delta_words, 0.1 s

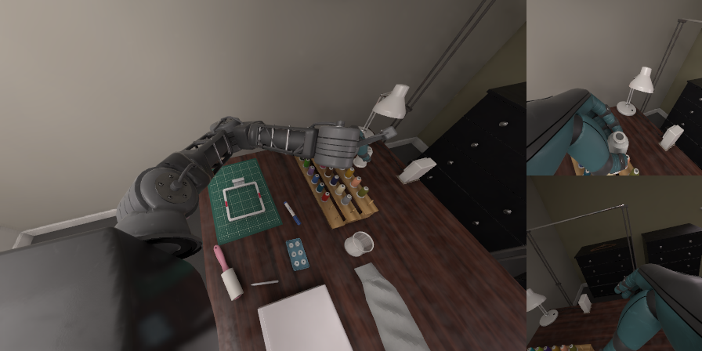R 356 154 -44, -4 69 73, 100 1 4, 96, tips 15 -12 123, 21 106 124, 4 106 125, -13 107 122. L 287 371 338, 71 70 -1, -1 -1 -100, 24, tips 15 -27 124, 24 -65 125, 6 -66 125, -10 -43 56. Base. Camera 846, 0 82 57, 100 0 0

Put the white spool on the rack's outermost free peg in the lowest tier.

R right 0 tipaway 0 L away 1 tipaway 0 close 15t501485495i499508498m500508497r500501500 B499501509
